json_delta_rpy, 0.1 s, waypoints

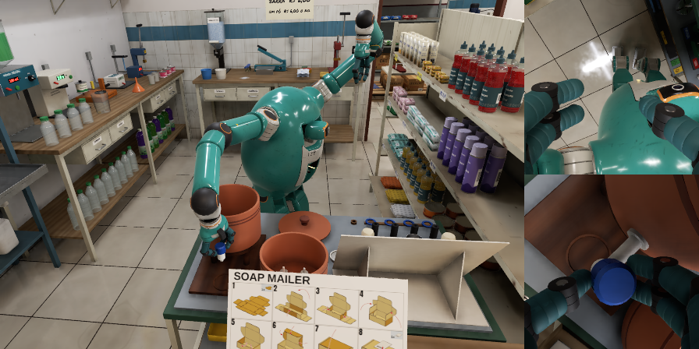R 209 -720 970, -18 30 -94, 17 95 27, 26, tips 0 -23 145, 12 20 146, -12 20 145. L 254 167 1311, 0 0 -100, 0 -100 0, 43, tips 0 31 145, 12 -30 146, -12 -30 146. Base. Camera 833 -1298 1666, -54 70 -47, 80 60 -4

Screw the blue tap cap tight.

{"right": {"position": {"x": -0.8, "y": 1.0, "z": 0.9}, "rotation": {"roll": -9.2, "pitch": 8.8, "yaw": -35.6}, "grip": 0.08, "thumb": {"thumb_x": 0.0, "thumb_y": 8.4, "thumb_z": -2.2}, "index": {"index_x": 0.0, "index_y": -3.2, "index_z": -0.8}, "middle": {"middle_x": 0.0, "middle_y": -3.5, "middle_z": -0.7}}, "left": {"position": {"x": -0.9, "y": 0.2, "z": -0.1}, "rotation": {"roll": 0.1, "pitch": 0.2, "yaw": -0.1}, "grip": 0.35, "thumb": {"thumb_x": 0.0, "thumb_y": 0.8, "thumb_z": 0.6}, "index": {"index_x": 0.0, "index_y": -0.6, "index_z": 0.6}, "middle": {"middle_x": 0.0, "middle_y": -0.6, "middle_z": 0.6}}}
